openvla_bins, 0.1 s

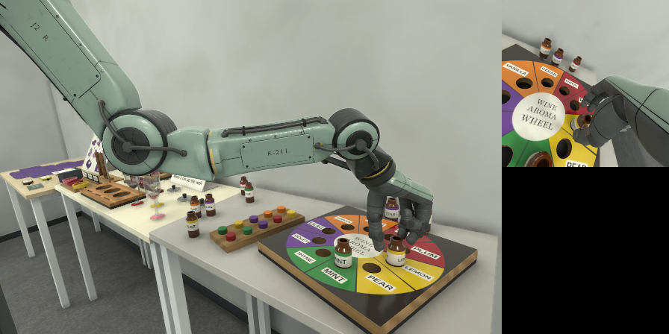R 291 144 563, 9 97 24, 94 -16 31, 52, tips 19 20 149, 31 90 150, 8 91 150, -14 50 74. Base. Camera 384, -8 -97 -24

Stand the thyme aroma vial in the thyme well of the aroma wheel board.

120 122 139 128 125 127 131 128 128 128 128 128 128 128 128 128 128 127 129 128 128 128
